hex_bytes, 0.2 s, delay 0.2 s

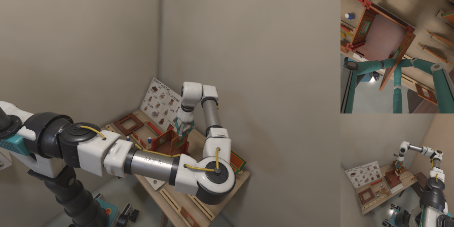R 104 708 571, -2 100 3, 67 4 -74, 1, tips 0 -10 199, 5 3 199, -4 3 199. Base. Camera 1037, 5 69 72, 100 -7 0

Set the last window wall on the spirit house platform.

800808813800800800FFF800800800800800800800800800800800800
